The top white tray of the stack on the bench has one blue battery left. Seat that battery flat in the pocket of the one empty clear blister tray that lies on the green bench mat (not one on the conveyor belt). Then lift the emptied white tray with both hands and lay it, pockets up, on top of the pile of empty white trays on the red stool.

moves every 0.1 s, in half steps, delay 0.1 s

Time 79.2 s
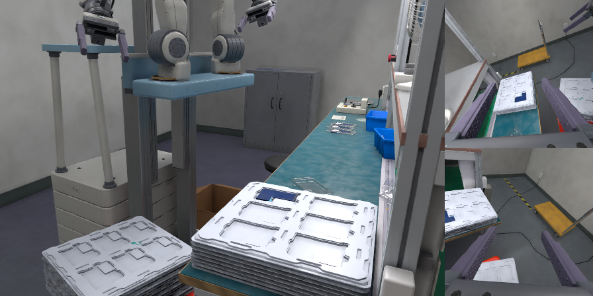C516 R436505451532552421413482453080e454418533 L524483520478534409411532533080e499419624

hold
R500504500 L500504500
R500518500e500518500 L500518500e500518500
R500536500e500536500 L500536500e500536500
R500556500e497552497 L500556500e501552497
R500566500e493560494 L500566500e504558494
R500568500e493560494 L500568500e504558494
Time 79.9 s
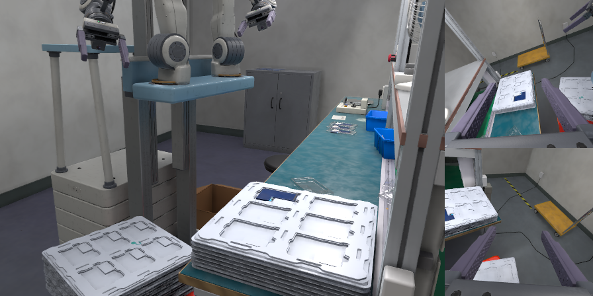C516 R436509451532552421413482453080e454422532 L524487520478534409411532533080e499422624

R500566500e494560496 L500566500e505558496
R500560500e500558500 L500560500e500558500
R500558500e501558502 L500558500e498560501
R500550500e509558507 L500550500e494562507
R500534500e510546509 L500534500e493550509
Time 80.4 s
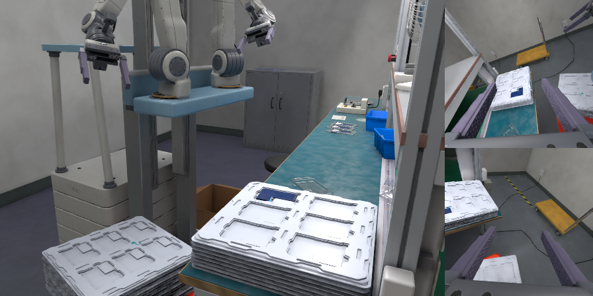C516 R436522451532551421413482453080e453433532 L524499520479534409411532533080e500433623

hold
hold
hold
hold
R513510490506496498467 L508518484503498501460
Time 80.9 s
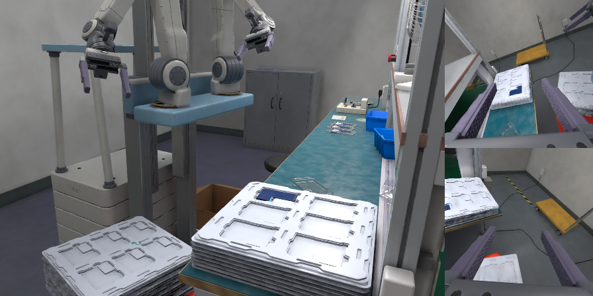C516 R436526451532551421413482453080e454439533 L524503520479534409411532533080e499440624

R528520480511490495500 L517536463506496504460
R552534464517484495500 L531560433509492505460
R570544454521478494500 L540578412512490508460
R584552451526476494500 L549590398514488507466
R594558449528474495500 L551596393515488509500
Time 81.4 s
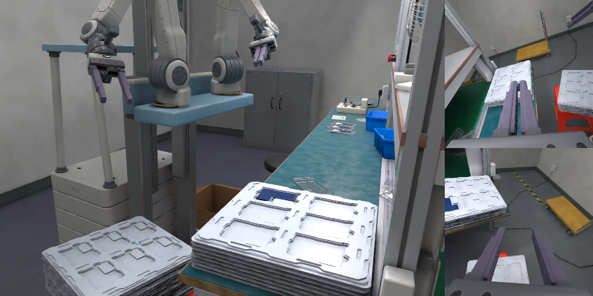C516 R442530447539556427416488447047e452439529 L527510512480537409410529531004e507439615

R599558451527474498500 L552596390514488507500
R604558453526474500500 L554596389514488507500
R606558459524476501500 L556596389514488507500
R609556464525478503500 L556596389514488507500
R611556470523478504500 L556594389514488507500
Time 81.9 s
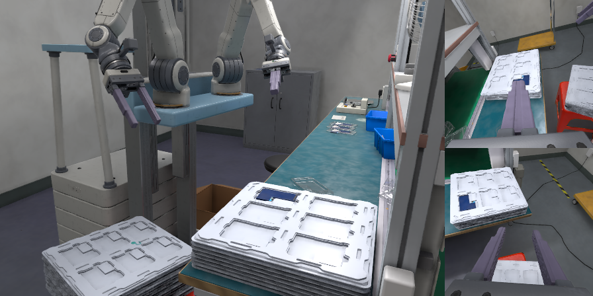C516 R462542437551568447428501431047e449442515 L538530489485546412406520527000e522444589

R612556474522478506500 L554594389514486507500
R613556480518480508500 L555594391515486509500
R614554484516480508500 L553596392515486509500
R615552490514482507500 L553598392515486509500
R615552496514482507500 L551600391515486509500
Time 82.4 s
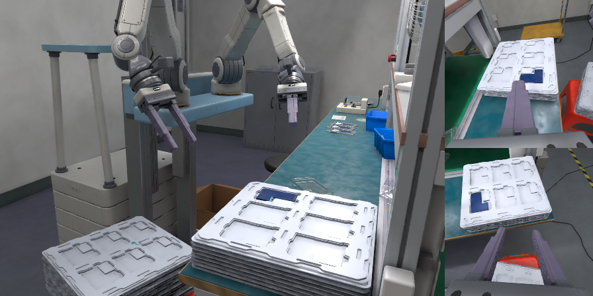C516 R484552432554576464437508422047e454446502 L548548468489553416403513520000e532458567

R615552501512482508500 L548602394515484509500
R617552506511482511500 L543602398517484510500
R617552511511484511500 L534596413517484510500
R616550515509484511500 L525586429515484509500
R614550520508484510500 L516568448514486507500
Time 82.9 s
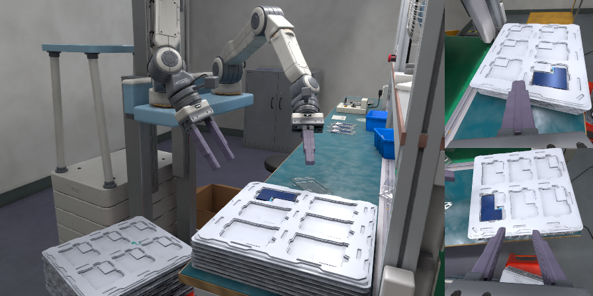C516 R506562433552582477446511417047e464451492 L556568449493562422401504512000e537479551

R612548526506484509500 L507554465511488506500
R610548531504486509500 L504544479
R604544533504486509500 L502540488
R593540533503488507500 L500538496
R581534530503490507500 L499534498
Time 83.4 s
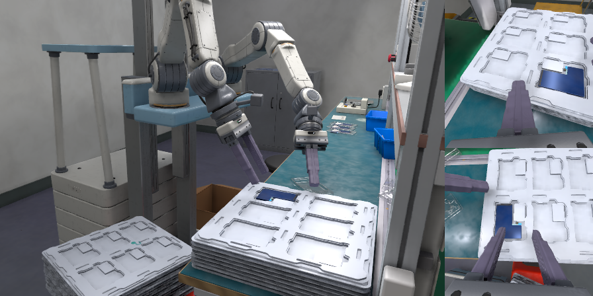C516 R526572438549586485454511412047e477457488 L558578443495566425400500506000e537490544

R564528526502492506500 L500536500
R551522520500494504500 L500532500
R532514515 L500526500
R518508508
R508504503500498500500
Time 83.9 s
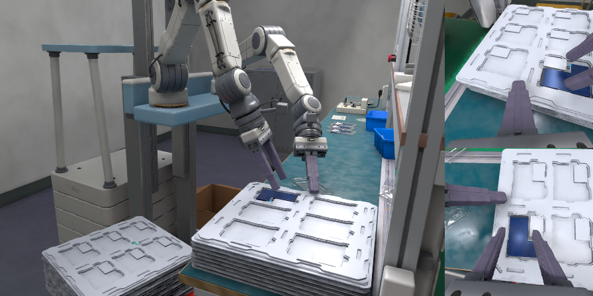C516 R537576442546588488457510410047e486461487 L558582442496565424400501506000e538494543

L499524507
hold
hold
R500516500
R498530501
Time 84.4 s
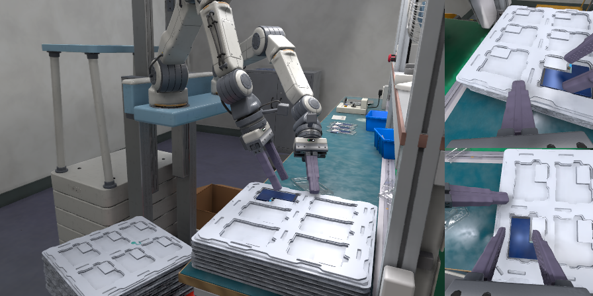C516 R538577442547588489458510410047e487461487 L558582442496564424400501506000e538494543

R498538501
R498532501
R498520501
R496512502
R494506502
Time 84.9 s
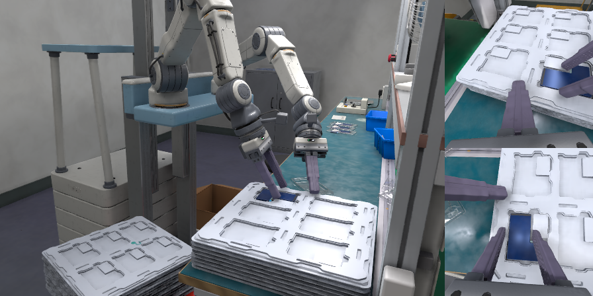C516 R538582443547588489458511410047e488464484 L558582442496564424400501506000e538494543

R493502503
R496498502
R500494500
R506496498
R507498497
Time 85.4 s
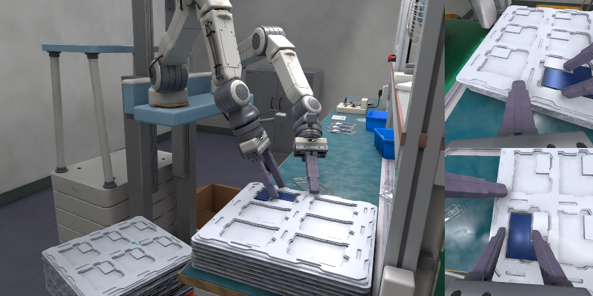C516 R537582443547588488458510410047e488464484 L558582442496564424400501506000e538494543

R507504497
R504508498
R500508500
R496506502
R495506504
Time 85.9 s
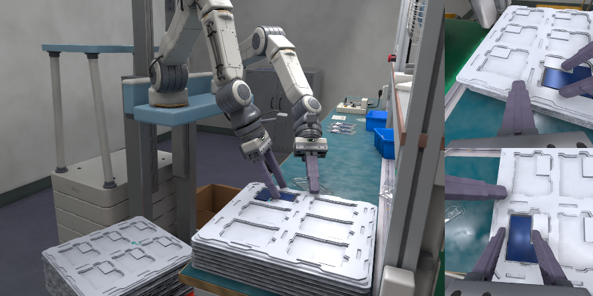C516 R538582443547588488458510410047e488464484 L558582442496564424400501506000e538494543

R493506505
R493506505
R493504505
R493502503
R493498503501500502500
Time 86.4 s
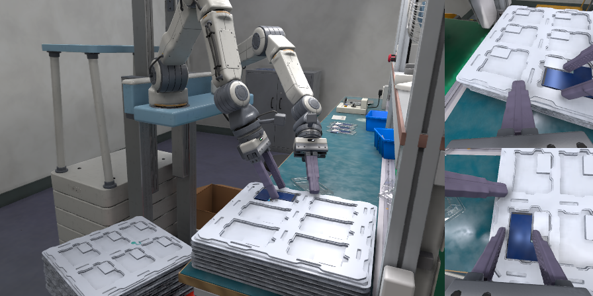C516 R537583443547588488458510410047e488464484 L558582442496564424400501506000e538494543

R493496503498502505500
R495494504495502509500
R495492504491500510500
R495492504490500513500
R493492503492500512500
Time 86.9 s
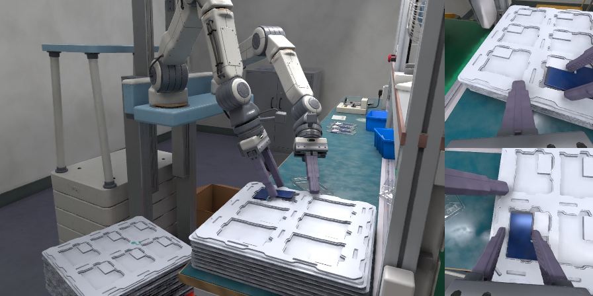C516 R536582444544589486458506409047e488463486 L558582442496564424400501506000e538494543

R493494503492500512497
R492496501
R492498501494502507494
R493500499
R493502499499502503496
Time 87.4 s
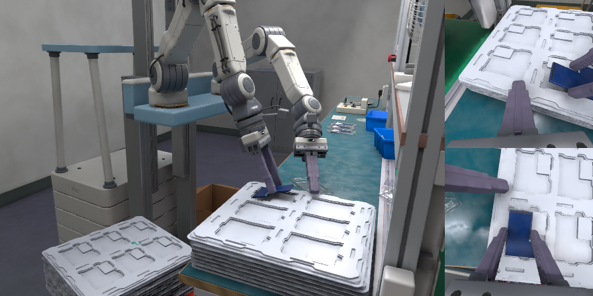C516 R535581444539590482458500409041e489461489 L558582442496564424400501506000e538494543

R492502497
R493502499500500500495
hold
R496502500
hold
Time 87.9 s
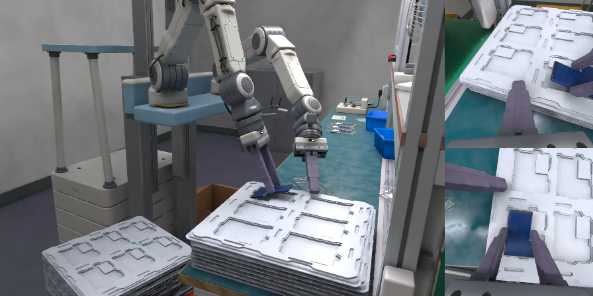C516 R534581444538590481457499410040e489461489 L558582442496564424400500506000e538494543

R498502501501500502504
hold
hold
R501502497
R505500496
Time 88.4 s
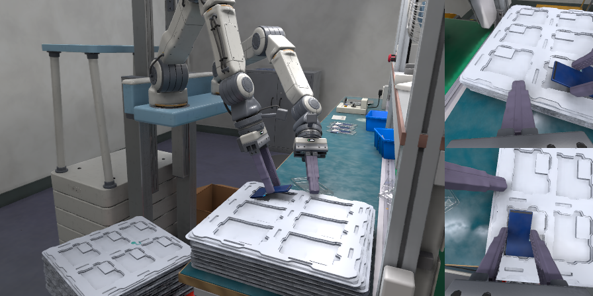C516 R534581444538591481457499410040e489461489 L558582442495564424400500506000e538494543

R509498494
R512494493
R511484495
R509476496
R506476498
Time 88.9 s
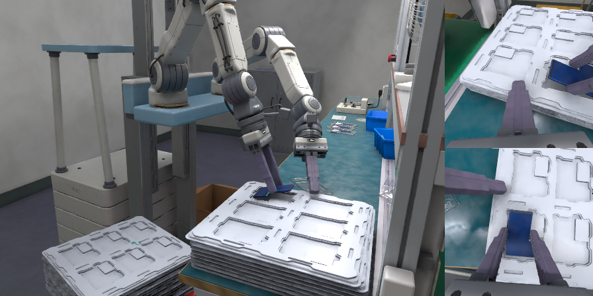C516 R535580443537591481457499410040e489461489 L558582442495564424400500506000e538494543

R503484497
hold
hold
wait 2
L489508509
L483490516506502500500
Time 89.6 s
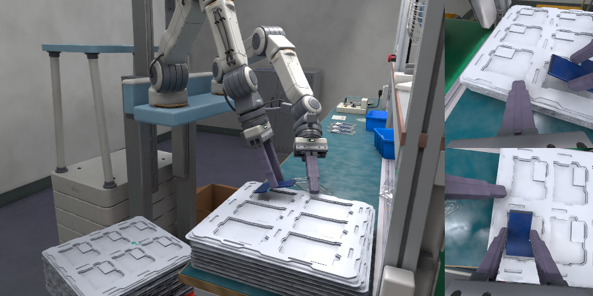C516 R536577443537591481457499410040e488459490 L558582442495564424400500506000e538494543

L484474535509508501500
R502498504 L496458558508514499540
R512494519499504498500 L506446588506518500540
R529490540499508498500 L512448614506520500540
R549482567498514496500 L511454634506520500531
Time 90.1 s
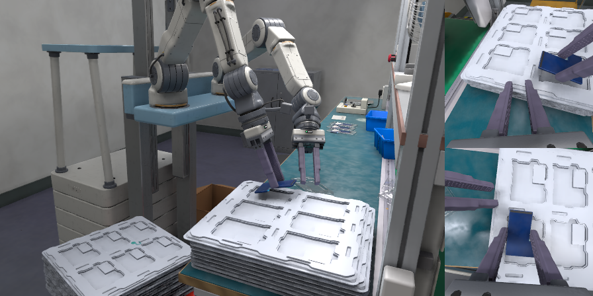C516 R536577443538591481457499410040e488459491 L556577449492567427401501511036e538486547

R564476588498518496500 L511458643506518498500
R575472603500520496500 L508464648504516498500
R577470609500522494500 L506468647504516498500
R571476601500520494500 L505474634504514500500
R562480589500520494500 L505480617504512500500
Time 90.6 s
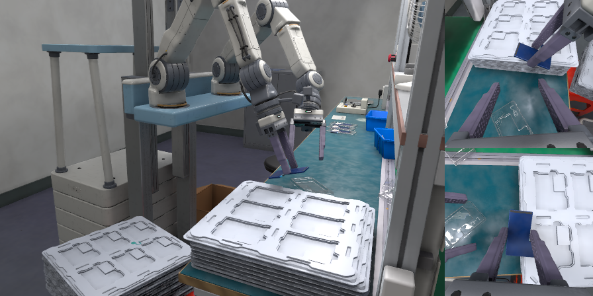C516 R547573458537590476447499415040e494455502 L559569475485570430403501523067e542469561

R556484579500518496500 L504482604504510500500
R557488582503522497500 L505484608502510499500
R565490595503528497500 L504480621502510499500
R569502599506536500500 L506478636504512498500
R566514598509542501500 L505476645504512500500
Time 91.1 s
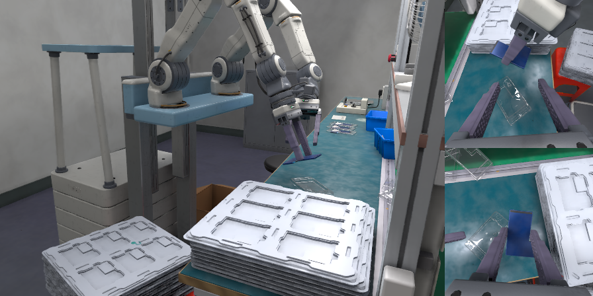C516 R559570475537588471436501423040e499453514 L560565497480571432404501529067e544460573

R554530586510544504500 L507476649504512500500
R544542571511546506500 L507478650504512500500
R532552556512546508500 L507476650504514500500
R522562543513548510500 L505476649504514500500
R512564530513544510500 L505476640504514500500
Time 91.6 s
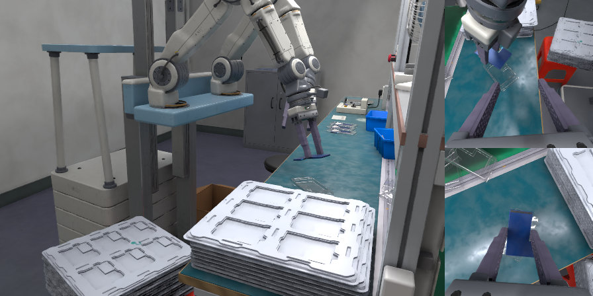C516 R570575490525591467417503445040e510458523 L561560525475572436407501537067e544452589

R505564522511540511500 L505478628504512498500
R501554513510532509500 L504480606504510498500
R499544509507524506500 L504484583504508498500
R499530503504516505500 L503490555
L502494532
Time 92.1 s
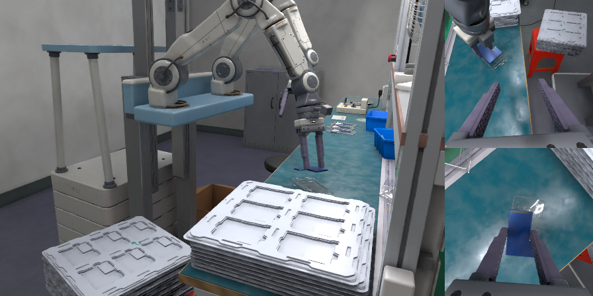C516 R571586495511594469405501467040e520467523 L562556548471574439410501543067e543448601

hold
hold
R500500500
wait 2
R501508493502500499500
R501518482504500500500
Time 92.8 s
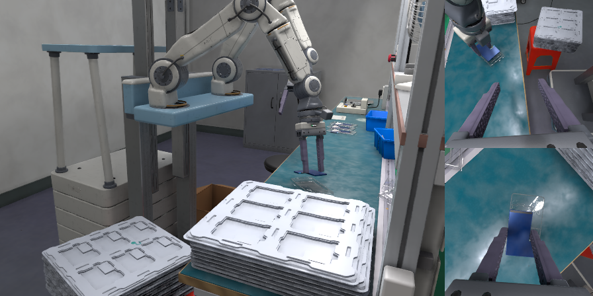C516 R571588495509595469404499471040e522469523 L562555552470574440410500544067e542447603

R504528477
R504530477505500502500
R502530484
R501524491503500501500
R501520497
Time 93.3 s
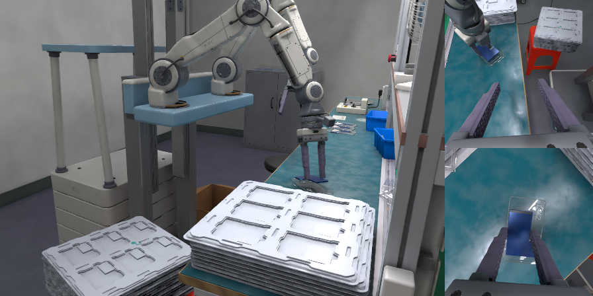C516 R572592491508596472404499471040e523473520 L563555552470574440410500544067e542447603

R501516502
R501512502
R499510503500500500510
R499506503500500500503
hold
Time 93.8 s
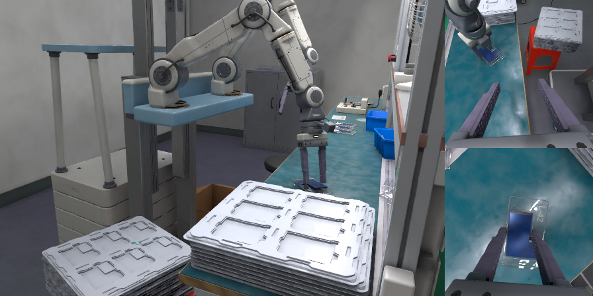C516 R572596491508596472404500471049e525475519 L562555552470574440410500544067e542447603

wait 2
R500500500
R500496500
R499486503
R497474503497500499517
R497464508495500498500
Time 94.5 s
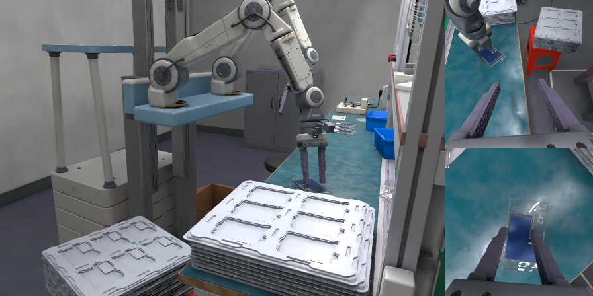C516 R572596491508596472404500471043e525475519 L562555552470574440410500544067e542447603

R496456512
R498462512495500498500
hold
R499488503
hold
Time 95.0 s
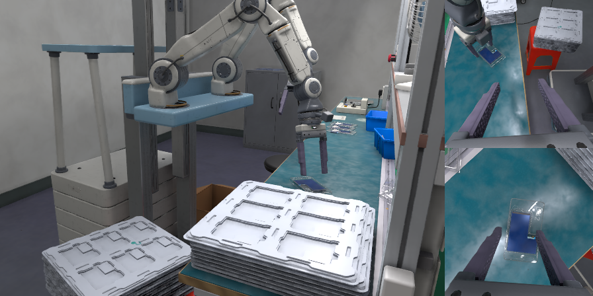C516 R571589493509595470404500471060e522470522 L562555552470574440410500544067e542447603

hold
hold
R498476494496506502500 L491504478
R493452483494512500500 L480508452502500499500
R483426459489522500500 L463514416
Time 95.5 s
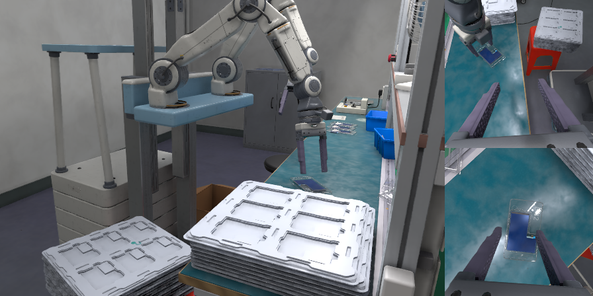C516 R571587493509595469404499472060e521469522 L562556551470574440410500544067e542447603

R470416432487528501500 L453518390504500498500
R459420404486530502500 L444520374504500498500
R451430386486530502500 L440520364504500498500
R447446375486528502500 L440518363
R445460369486526502500 L439518361504500498500
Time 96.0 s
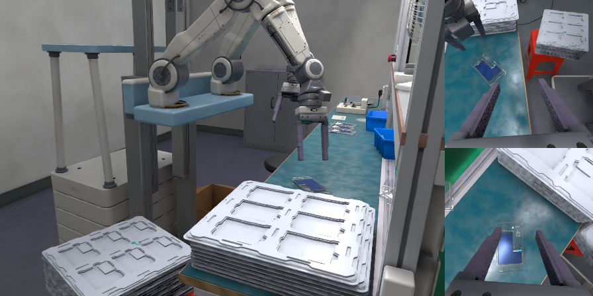C516 R565573478502592460401498489060e514463520 L553559530471576442411500545067e540449592

R443472366486524502500 L441518360
R440478364487522501500 L440516358503500497500
R440486364488522503500 L440516358
R440492364488522503500 L438516359501498497500
R440496364488520503500 L438518359502498499500
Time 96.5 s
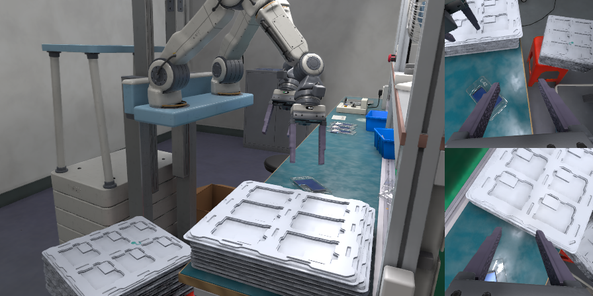C516 R554568453495588453400497505060e510462510 L542563503472578444411500545067e535454577

R440502364489520500500 L439518361502498499500
R440504364489520500500 L439518361504500498500
R440508364489522500500 L441518360
R440512364487522501500 L441520360503500497500
R439518367487522501500 L441524360
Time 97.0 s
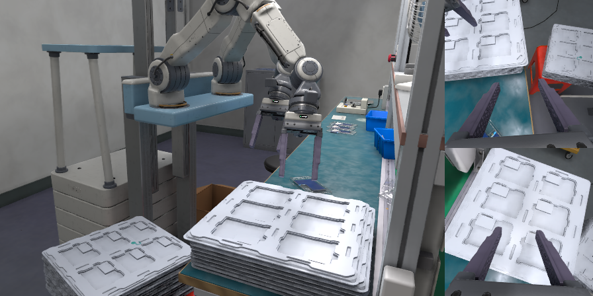C516 R544568430488585449402497517060e507467497 L531566479473579446411500545067e529463561

R439522367486524502500 L439528361503498497500
R441526371486526502500 L440530364504498498500
R443530383486526502500 L446534377504498498500
R450532397486526502500 L452536394504498498500
R460532423487522501500 L463538420503498497500
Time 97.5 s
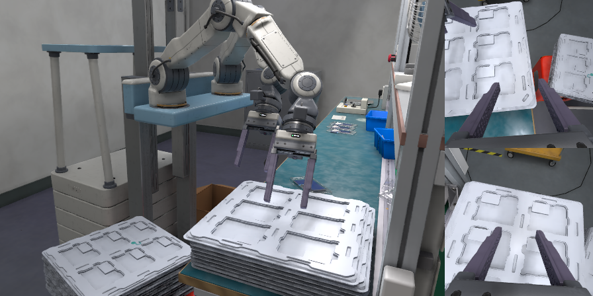C516 R533573405479581445406498533060e506478484 L520571453474581448410500545067e523478546

R472526447487520501500 L472534442503498497500
R482518471 L484524466
hold
R496504495 L497506493500500500500
hold
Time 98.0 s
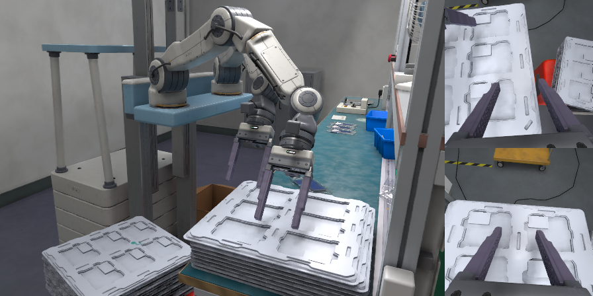C516 R527577395472577443410500544060e506487478 L515577442476583449410500544067e520491539

hold
L500500500
R500500500 L498500501
R500504500500498500500 L494504500500498500500
R500510500500496500500 L487510501500496500500
R498516501 L487518501
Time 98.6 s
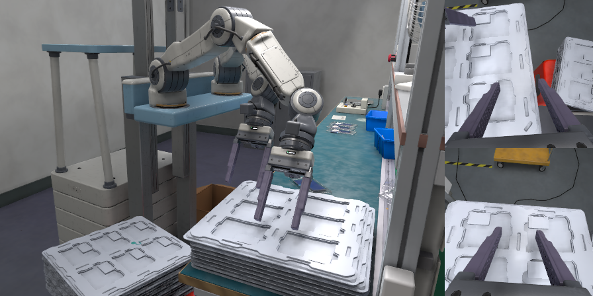C516 R527578394472577442410500544060e506487478 L514578442476583449410500543067e519491539

R498522501 L492524501
R498524501500498500500 L496528502
R500524500 L498526501
R500520500 L498520501
R500514500
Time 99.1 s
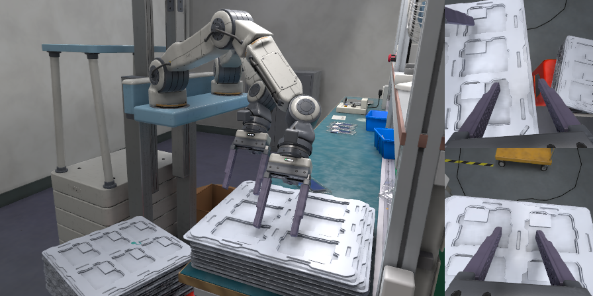C516 R527582394473577442409500542060e507489477 L513582442477583449409500542067e519493538

hold
L500502500
hold
R500500500500500500495 L500500500500500500495
hold
R500500500500500500495 L500500500500500500495
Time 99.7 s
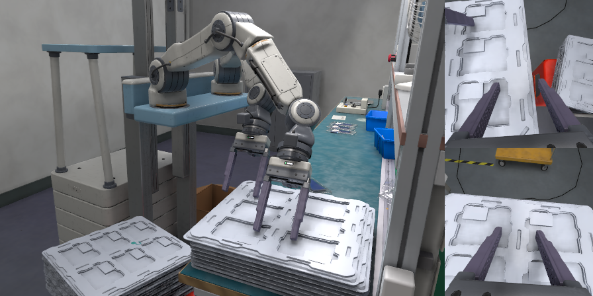C516 R527583394473577442409500542056e507490477 L513583442477583449409500542064e518494538

R500500500500500500495 L500500500500500500495
R500500500500500500495 L500500500500500500495
R500500500500500500495 L500500500500500500495
R500498500500500500495 L500500500500500500495
R500498500500500500495 L500500500500500500495
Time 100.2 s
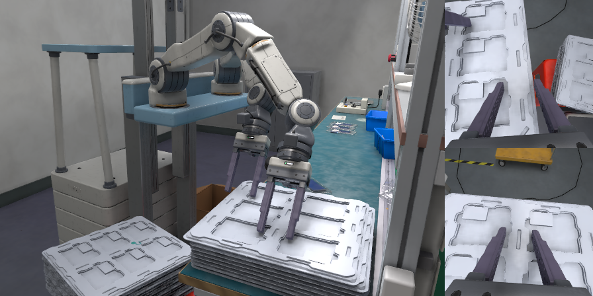C516 R527583394473577442409500542045e507490477 L513583442477583449409500542053e518494538

R500498500500500500495 L500500500500500500495
R500500500500500500495 L500500500500500500495
R500500500500500500495 L500500500500500500495
L500500500500500500495
R500500500500500500495 L498500501500500500495
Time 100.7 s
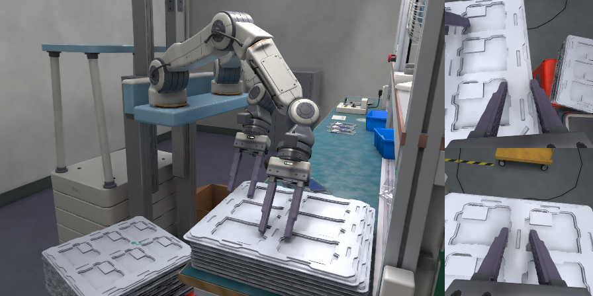C516 R527583394473577442409500542037e507490477 L513583442477583449409500542041e519494538

hold
L498500501500500500495
R500494500 L498496501
R500488500 L500490500
R500480500 L500480500
R500474500 L501474502
R500478500 L501478502
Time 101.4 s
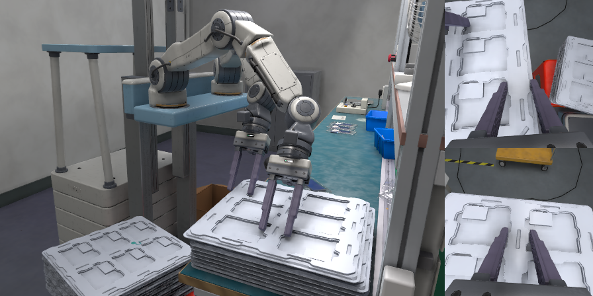C516 R527581394473577442409500542037e507489477 L513582442477583449409500542040e518493538

hold
hold
hold
hold
R487494505500506500500 L493494509502506499500
R471488514500512500500 L489488520500512500500
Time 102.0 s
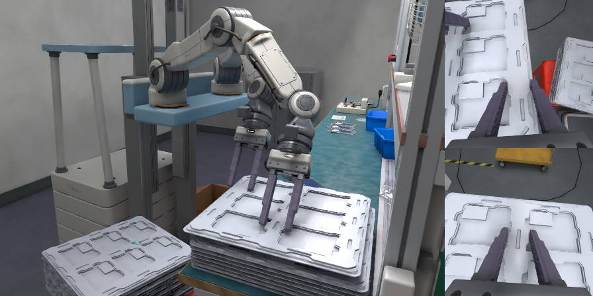C516 R527579395473577442409500542037e506487478 L513579442476583449409500542040e518492538

R446482526500520500500 L478482535500520500500
R427480538500528500500 L470480549500528500500
R403484553500536500500 L463482563502536499500
R386488564500544500500 L459488573502544499500
R373492571500550500500 L456492576503550501500
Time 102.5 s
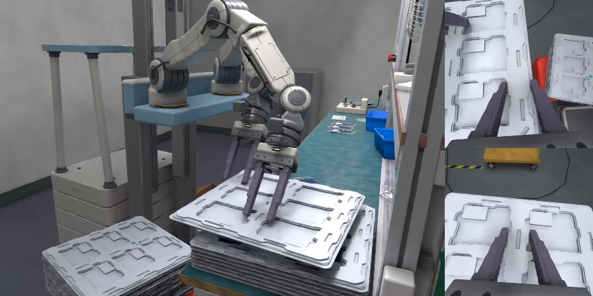C516 R519577398467577445414500551037e503481479 L510577447472583451414501551040e518486541

R367496576500552500500 L456496576501552502500
R366498580500552500500 L457498574501552502500
R368498584500552500500 L458500571503552501500
R371500585500554500500 L458500567502552499500
R373500586501554502500 L460500562502552499500
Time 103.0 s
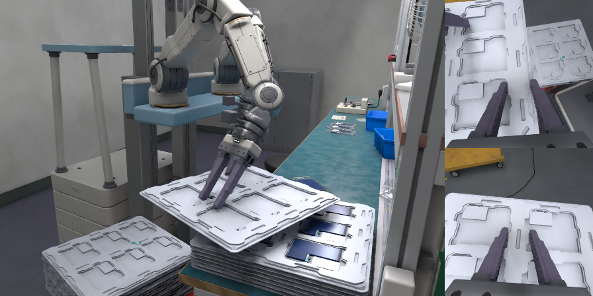C516 R493576413451577459436500577037e496473481 L501576462457583464437501578040e519481544

R376500587501554502500 L461500557502552499500
R377498589501552502500 L461500553502552499500
R381498590501552502500 L461500546500552500500
R382500591500552500500 L459500543500550500500
R385500590500552500500 L459500538500550500500
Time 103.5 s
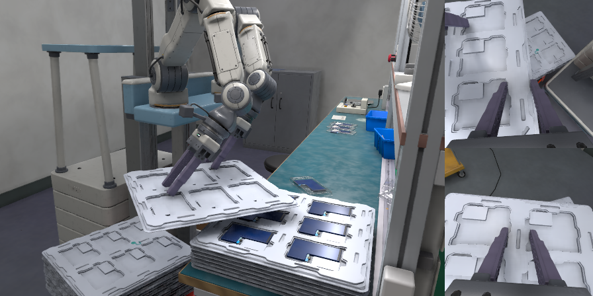C516 R470576430440577478466500594037e488467481 L493576473447583481467500594040e518480544

R388500591500552500500 L458500534502550499500
R391500592501552502500 L456500529500550500500
R394500591501552502500 L454500525500550500500
R397498592501552502500 L453500521500550500500
R400498593500552500500 L451500518500550500500
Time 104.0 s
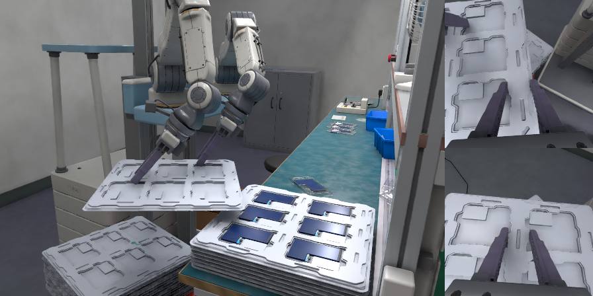C516 R448576447436577499500500600037e477463481 L485576479444583500500500600040e515484541

R403498591500552500500 L450500514500550500500
R405500591500552500500 L446500511500550500500
R407500590502552499500 L442500506500550500500
R411500588502550499500 L441500503500548500500
R420498580502548499500 L442500502500544500500
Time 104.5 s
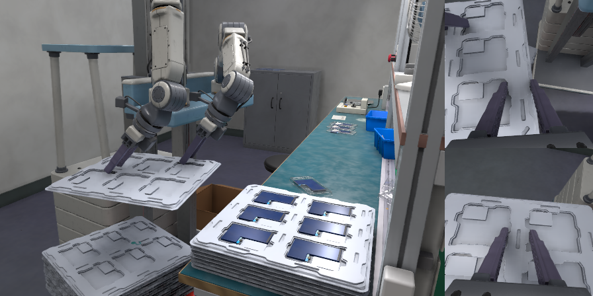C516 R430576464440577521533500594037e465460481 L475576482447583519534500594040e508493537

R432498571503542501500 L448502500499540498500
R445500557503534501500 L456502498499532498500
R460500544503526501500 L464502497500524500500
R475500528 L478500498500514500500
hold
